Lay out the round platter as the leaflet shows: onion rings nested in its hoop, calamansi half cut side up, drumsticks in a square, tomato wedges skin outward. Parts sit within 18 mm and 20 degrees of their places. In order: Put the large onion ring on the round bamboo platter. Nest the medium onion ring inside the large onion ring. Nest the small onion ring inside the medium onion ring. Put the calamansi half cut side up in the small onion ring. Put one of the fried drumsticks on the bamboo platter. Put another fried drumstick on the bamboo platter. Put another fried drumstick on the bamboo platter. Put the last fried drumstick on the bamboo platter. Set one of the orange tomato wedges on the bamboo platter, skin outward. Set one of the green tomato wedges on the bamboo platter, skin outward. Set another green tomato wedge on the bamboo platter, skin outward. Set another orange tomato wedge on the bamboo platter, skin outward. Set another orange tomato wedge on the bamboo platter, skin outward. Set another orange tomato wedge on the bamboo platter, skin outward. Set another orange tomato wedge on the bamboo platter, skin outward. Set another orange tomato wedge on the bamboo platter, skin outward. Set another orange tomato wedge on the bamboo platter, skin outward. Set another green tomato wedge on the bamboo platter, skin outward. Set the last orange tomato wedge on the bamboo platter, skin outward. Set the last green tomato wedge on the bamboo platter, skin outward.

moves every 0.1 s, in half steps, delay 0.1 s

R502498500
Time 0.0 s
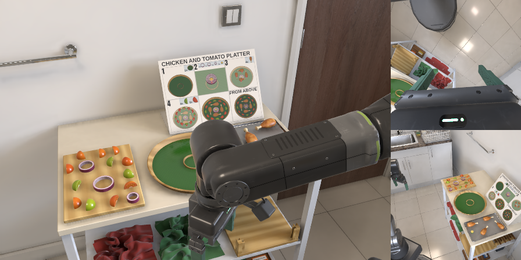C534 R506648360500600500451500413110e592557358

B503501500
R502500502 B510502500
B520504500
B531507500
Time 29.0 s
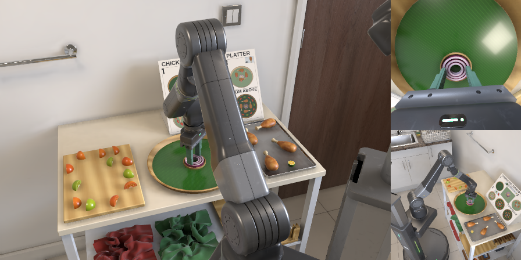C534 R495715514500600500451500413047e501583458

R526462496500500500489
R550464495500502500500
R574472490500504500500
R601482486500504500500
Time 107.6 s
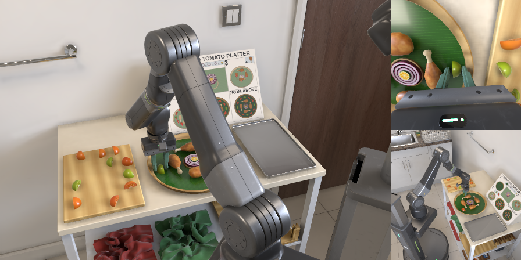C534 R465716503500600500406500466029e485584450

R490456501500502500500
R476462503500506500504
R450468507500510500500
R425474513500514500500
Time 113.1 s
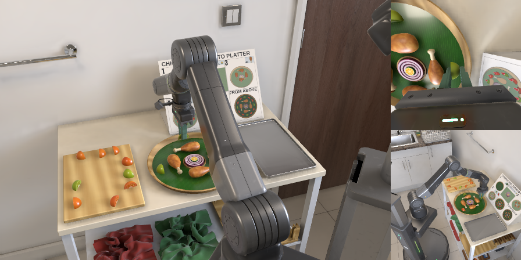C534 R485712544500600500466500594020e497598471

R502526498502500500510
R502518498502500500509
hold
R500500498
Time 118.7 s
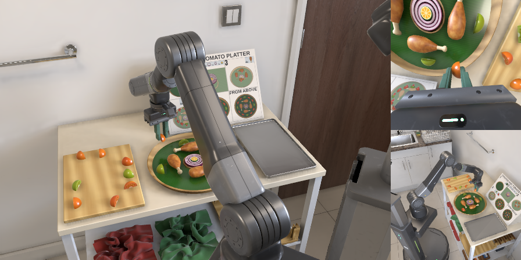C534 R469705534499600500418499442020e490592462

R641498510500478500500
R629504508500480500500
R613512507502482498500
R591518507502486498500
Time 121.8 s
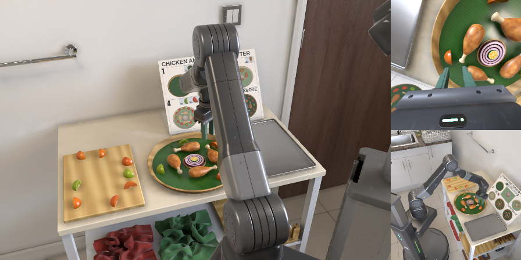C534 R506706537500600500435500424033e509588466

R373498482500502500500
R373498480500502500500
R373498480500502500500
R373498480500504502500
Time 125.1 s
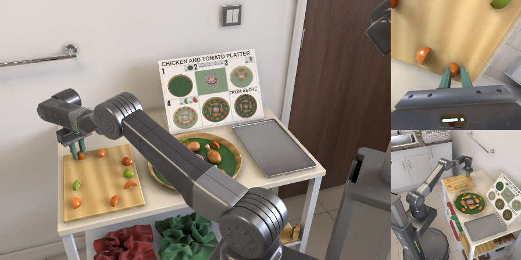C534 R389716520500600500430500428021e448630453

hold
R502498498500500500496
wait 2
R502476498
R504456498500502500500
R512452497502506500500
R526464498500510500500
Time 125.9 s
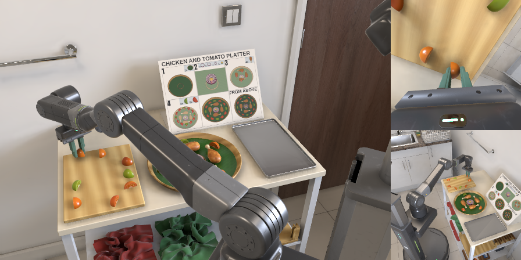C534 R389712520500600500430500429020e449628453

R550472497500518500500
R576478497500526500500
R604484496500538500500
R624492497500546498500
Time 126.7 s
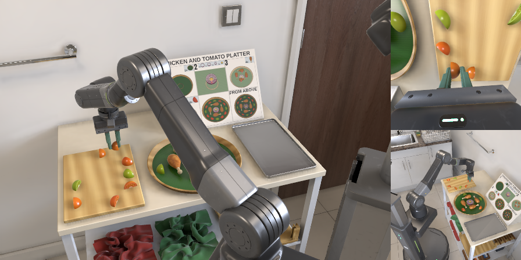C534 R427705520500600500405500469020e469598452

R620504495500544498500
R606510496500540500500
R586518497500532500500
R568522496500524500500
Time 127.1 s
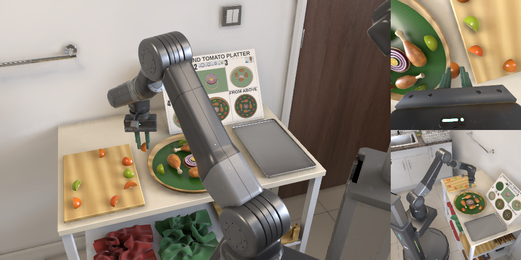C534 R452706520500600500400500502020e481589454

R546520497500516498500
R530514496500512498500
R514508497
R506502498500502500500
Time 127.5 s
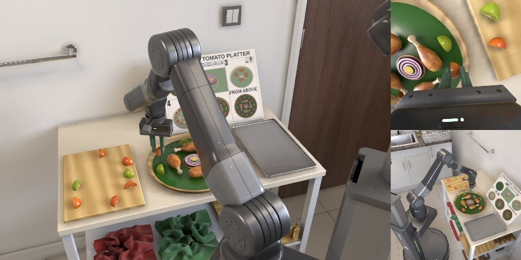C534 R463711520500600500401500516020e486589456

R504500498
hold
hold
hold
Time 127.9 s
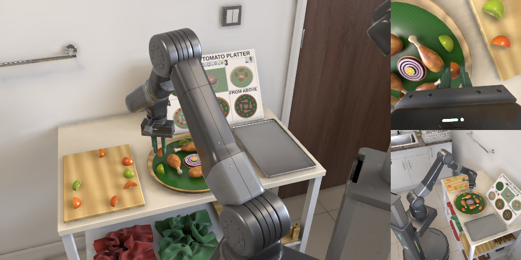C534 R464711520500600500401500517020e486589456

R500510498
R500522498
R500530498
R500528498502500502510
R500518498502500502509
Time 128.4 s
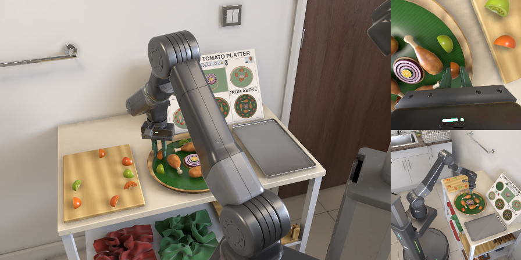C534 R464716520500600500401500517020e485591458

R500506498500500500500
hold
hold
hold
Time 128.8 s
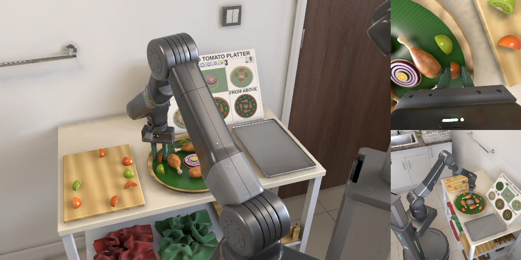C534 R464718520500600500401500517030e484592459

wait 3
R502476496
R500456496
R492448498
R478456501500496500504
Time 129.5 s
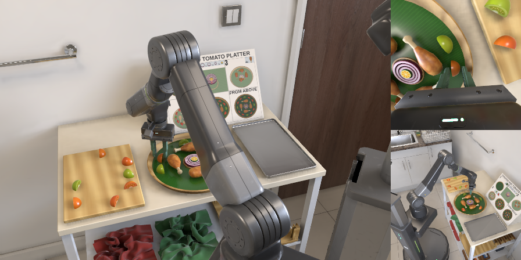C534 R464714520500600500401500517029e485590457

R456464503500492500500
R432472506500488500500
R408484508500482500500
R390494511500480500500
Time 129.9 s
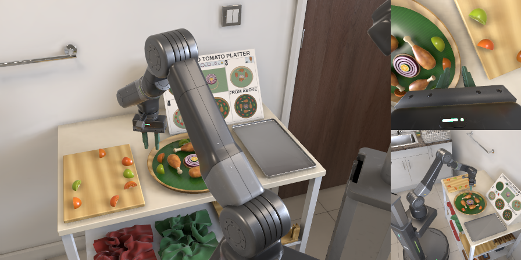C534 R455706521500600500401500512033e483589454

R382498511500478500500
R384498509500478500500
R394500508502480502500
R406502508502482502500
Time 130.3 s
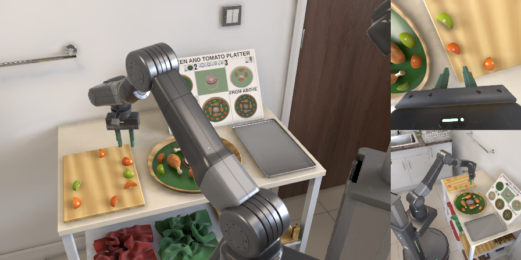C534 R431705523501600500400501496033e470599454

R424504507500486502500
R440506504500490500500
R462506502500492500500
R476504501
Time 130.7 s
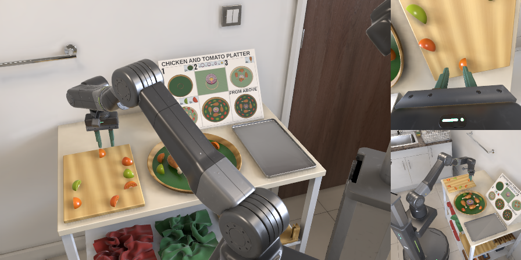C534 R414707524501600500401501485033e462609455

R488500501500498502500
R494498498
hold
R500500498
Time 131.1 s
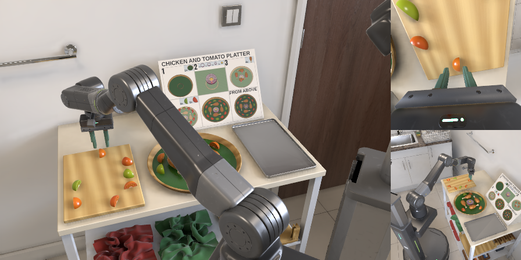C534 R410707525500600500401500483033e460612455

hold
hold
R502516498
R502532498500502500500
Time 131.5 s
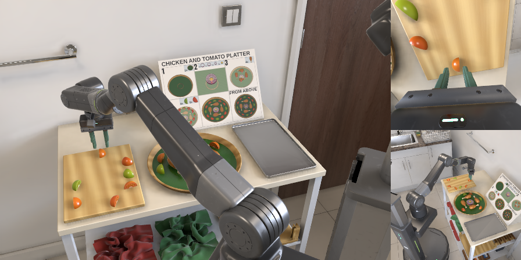C534 R410708525500600500401500483033e460612455

R502538498
R502528498502502500483
R502518498
R500508498
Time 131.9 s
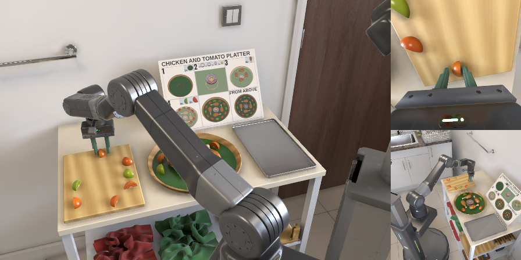C534 R410715525500600500401500484033e458615456

R500500498
hold
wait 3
R500478498
R502458498
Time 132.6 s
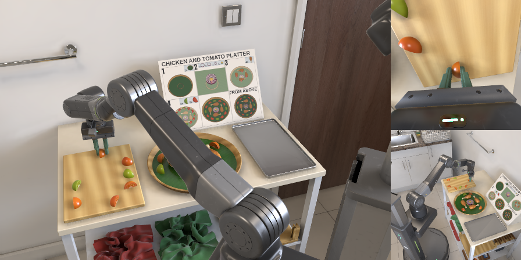C534 R410716525500600500401500484020e458616456

R512452501500496500500
R528462504498490500500
R553470509498480500500
R577478513500470500500
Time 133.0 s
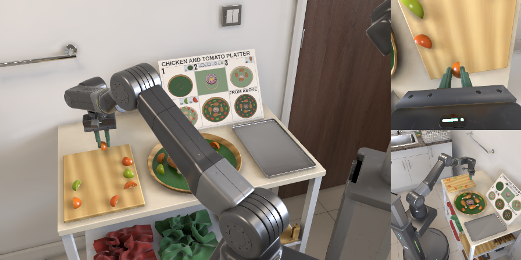C534 R414707526500600500402500479020e461611456

R607486522500460500500
R628494524500452500500
R638496528500448500500
R638496528502446498500
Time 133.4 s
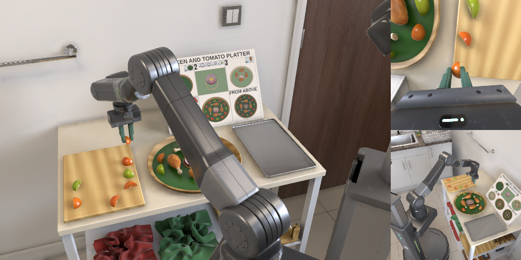C534 R437705531499600500413499450020e472601458

R638498528502446498500
R636498526500446498500
R636498526500446500500
R636500526500448500500
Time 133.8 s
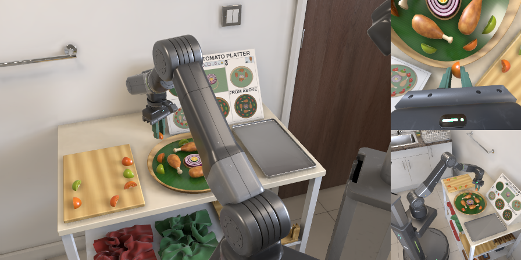C534 R466705538500600500440500420020e487595463

R626504524500452498500
R609510521500458498500
R587518517502466500500
R569522512502472500500
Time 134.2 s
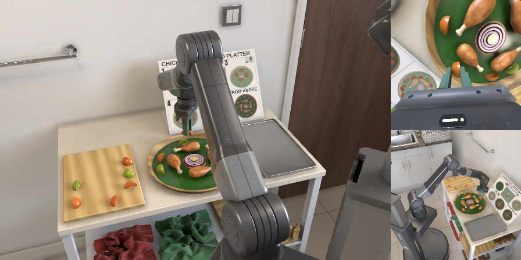C534 R492707544500600499470499405020e500594468

R547520507500480498500
R530516504500488498500
R516508501
R508502500502498500500
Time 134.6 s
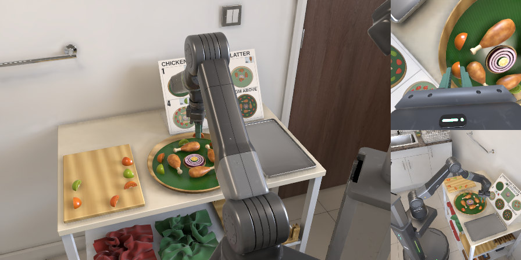C534 R501711546500600500482500402020e505596472

hold
hold
R500510498
R500522498
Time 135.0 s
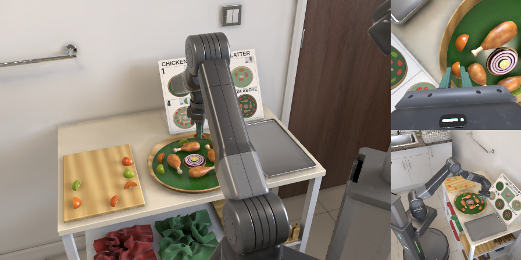C534 R501712546500600500483500402020e505596472

R502528498
R502526498500500502510
R500518498500500502509
R500506498500500500500
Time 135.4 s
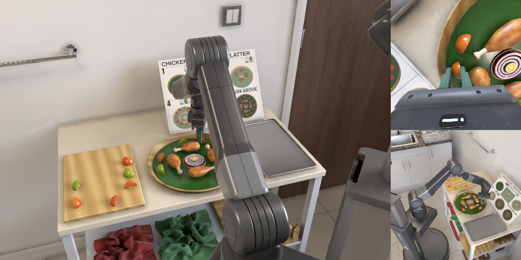C534 R501718546500600500483500402021e505599474

R500500496
hold
hold
hold
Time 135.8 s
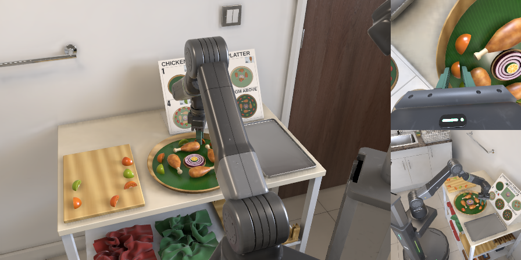C534 R501718546500600500483500402029e505600474

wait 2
R502476498
R500454498
R492448492
R477456485500502500504
R454464475500506500500
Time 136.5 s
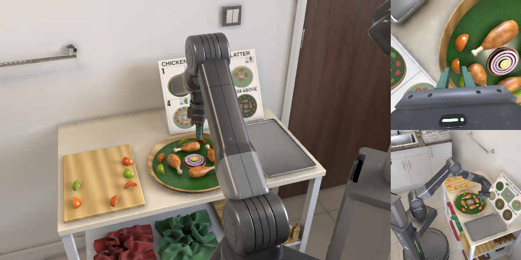C534 R501711545500600500483500402029e505596472

R432474464500510500500
R407484450500512500500
R388492441500514500500
R380496437500516500500
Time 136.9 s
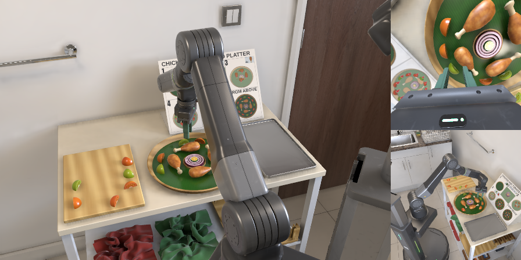C534 R487706538500600500476500403033e499591465

R380498435500516500500
R382498435500516502500
R382498437500514502500
R390500443500514502500
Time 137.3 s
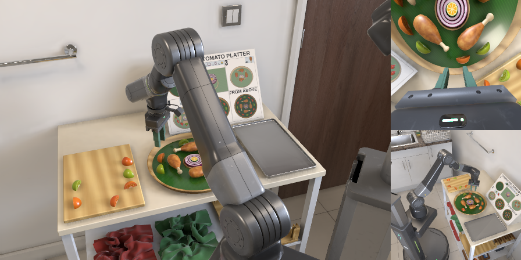C534 R461705524500600500465500406033e486589456

R403502450500512500500
R423504459498510500500
R442506467498508502500
R461506476500506502500
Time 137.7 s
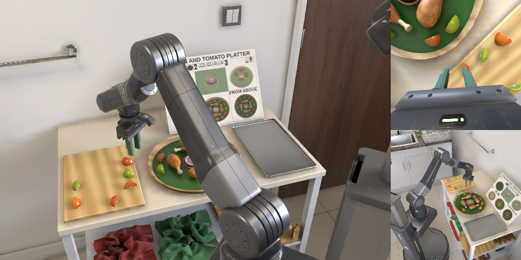C534 R440706514501600500457500410033e475590450

R475504483
R487500491
hold
R500498498
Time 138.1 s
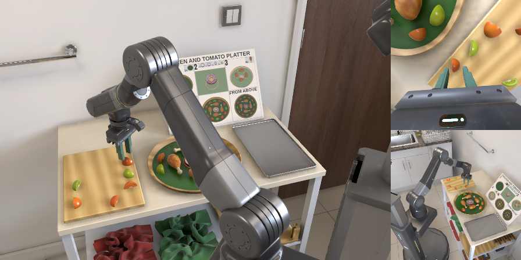C534 R434707510500600500454500411033e472591448

hold
R500500498500502500500
hold
hold
R502516498
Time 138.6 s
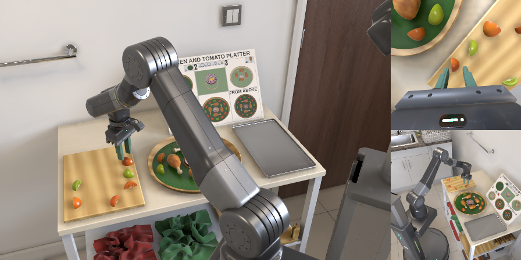C534 R434707510500600500453500412033e472591448

R502532498
R502538498500502500500
R500530498500502500484
R500518498
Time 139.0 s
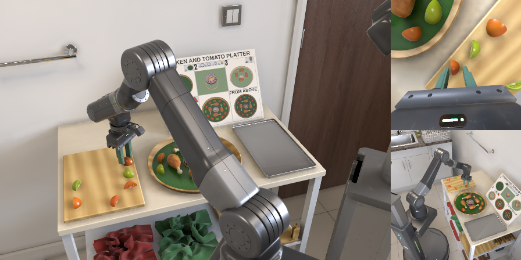C534 R434713510500600500453500412033e470594450

R500508498
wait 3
R502498498500500500496
hold
hold
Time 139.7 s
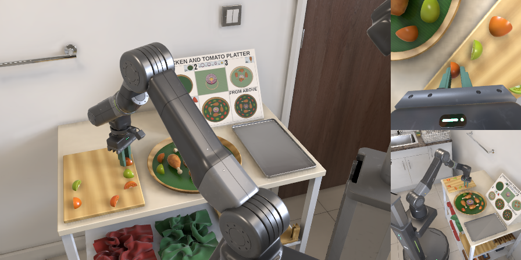C534 R434716510500600500453500412020e469595450

R502478498
R502458496
R512452493500498500500
R523462487500496500500
R547472475500492500500
